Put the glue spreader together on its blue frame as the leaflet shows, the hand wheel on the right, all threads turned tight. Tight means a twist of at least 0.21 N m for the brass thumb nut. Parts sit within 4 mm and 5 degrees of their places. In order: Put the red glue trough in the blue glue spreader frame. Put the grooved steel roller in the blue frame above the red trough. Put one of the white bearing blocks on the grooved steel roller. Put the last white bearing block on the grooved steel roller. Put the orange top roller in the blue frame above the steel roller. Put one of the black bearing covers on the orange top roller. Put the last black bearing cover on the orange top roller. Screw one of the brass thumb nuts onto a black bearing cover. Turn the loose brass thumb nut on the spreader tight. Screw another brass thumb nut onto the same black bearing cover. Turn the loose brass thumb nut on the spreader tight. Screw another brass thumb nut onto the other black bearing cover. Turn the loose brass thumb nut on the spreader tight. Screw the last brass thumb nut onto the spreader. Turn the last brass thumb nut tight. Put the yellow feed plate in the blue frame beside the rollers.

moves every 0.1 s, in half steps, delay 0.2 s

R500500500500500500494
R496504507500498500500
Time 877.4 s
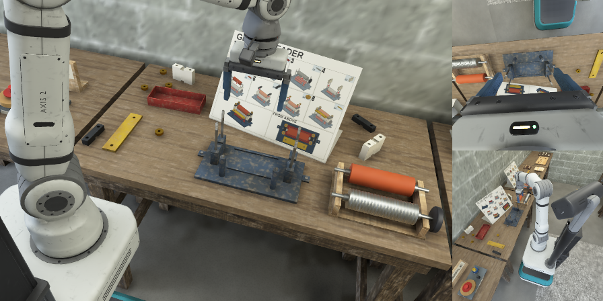C542 R517625425500600500404500528110e436545386

R492510517500496500500
R485520534500490500500
R480528549498484500500
R472538568498478500500
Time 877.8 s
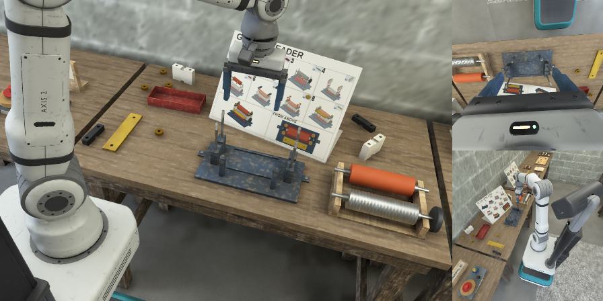C542 R516627427500600500403500526104e436545386

R467546581498472502500
R461548588498466502500
R463548588498464500500
R462544586498462500500
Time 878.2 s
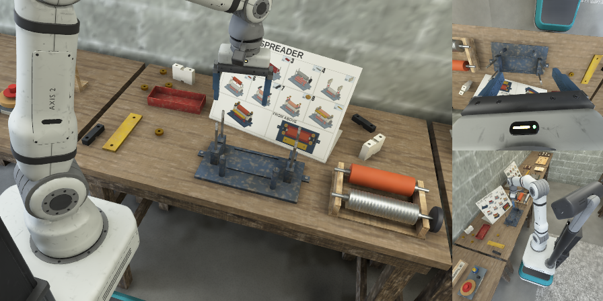C542 R510635442500600498400500509104e438546390

R464544582498462500500
R467542581500462500500
R467540579500462500500
R468538575498462500500
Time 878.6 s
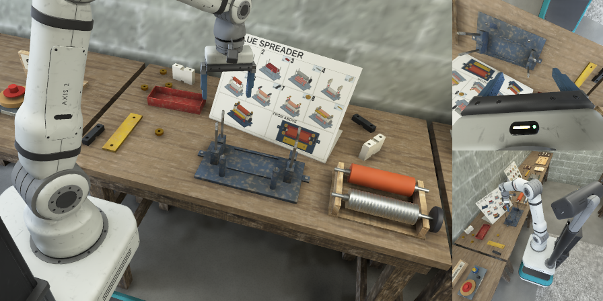C542 R502644459501600496402500482104e441548399

R468540575498462500500
R468540575498462500500
R468540573498462500500
R470538573498464498500
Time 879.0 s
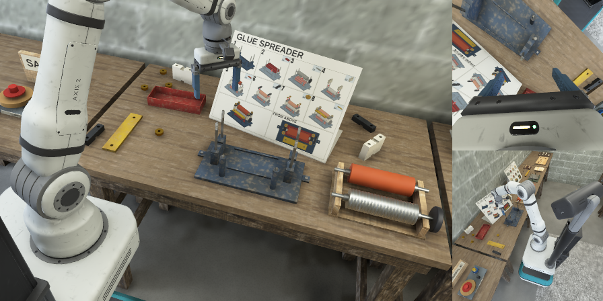C542 R496652475503600494410500456104e444552410

R470538573498464498500
R470540575500462498500
R468542575500462498500
R467544577498462498500
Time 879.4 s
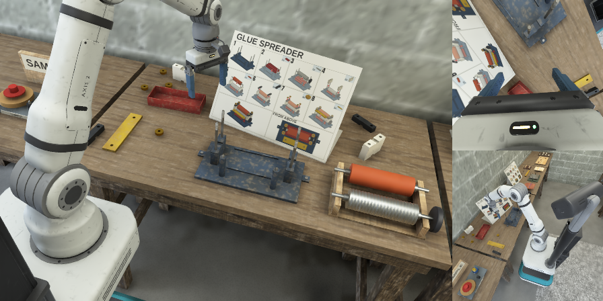C542 R489660490505600493425500434104e445557421

R467544579498462498500
R466548583500462498500
R464552584500464498500
R464556584500464498500
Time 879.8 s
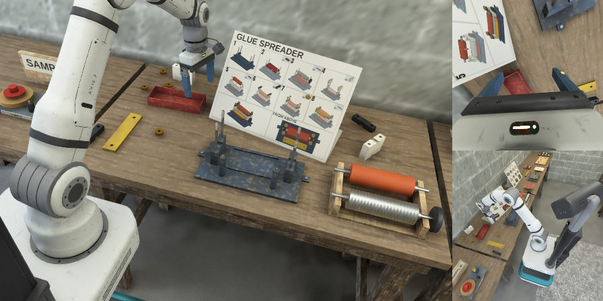C542 R482670506508599494445500416104e445565433

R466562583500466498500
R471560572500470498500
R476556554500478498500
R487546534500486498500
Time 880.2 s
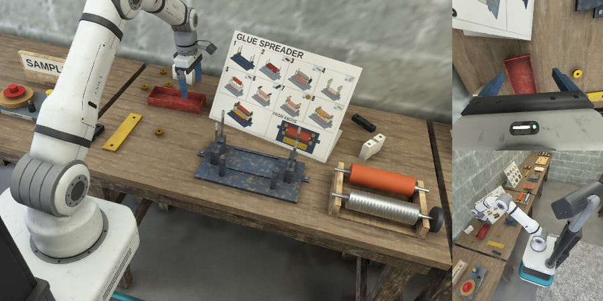C542 R475682523511599496468500405104e443576447

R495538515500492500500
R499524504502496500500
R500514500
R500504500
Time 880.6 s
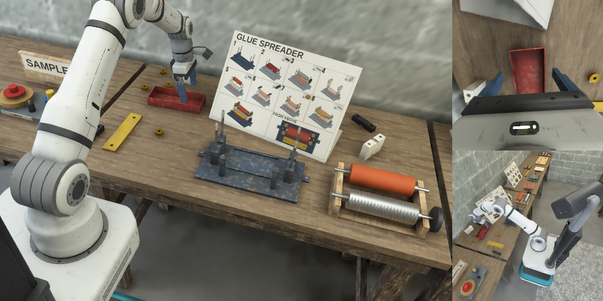C542 R473691529512599497477500403104e443585455

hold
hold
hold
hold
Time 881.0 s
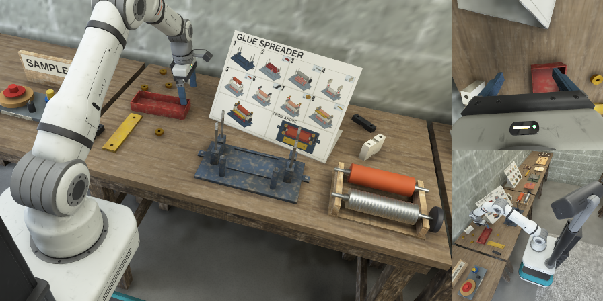C542 R473692529512599497477500403104e443585455

R500498500
R500490500
R498480498
R486474491
R471474482
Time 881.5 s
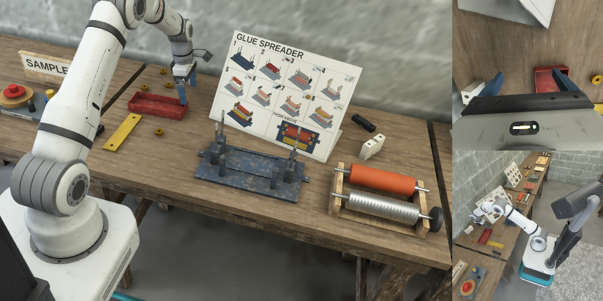C542 R473691529512599497477500403104e443584455

R453484470
R445494462
R446508464
R459516473
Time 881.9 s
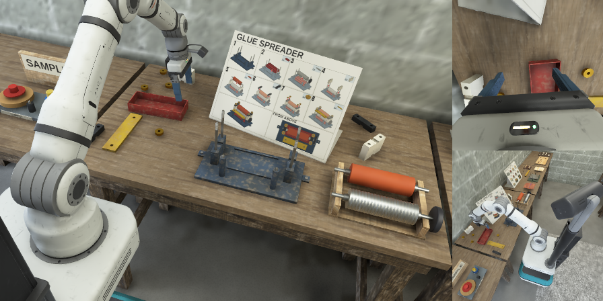C542 R468687526512599498477501403104e439579451

R477522485
R491520494
R498514500
R500508500
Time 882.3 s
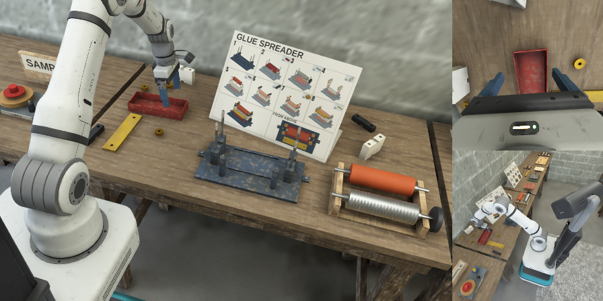C542 R459690520512599498477500403104e435575449

hold
hold
hold
R484512497498498500500
